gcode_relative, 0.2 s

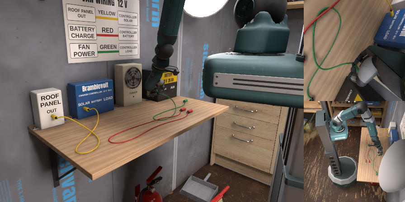R 476 -302 75, 0 -71 -70, 67 52 -53, 2, tips 18 35 105, 18 58 107, 7 45 63. Base. Camera 32 614 322, 44 -85 -27, -89 -46 1

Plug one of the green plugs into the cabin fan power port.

G91 G1 X26.7 Y30.2 Z0.0 A-0.8 B5.1 C12.1 S0.0
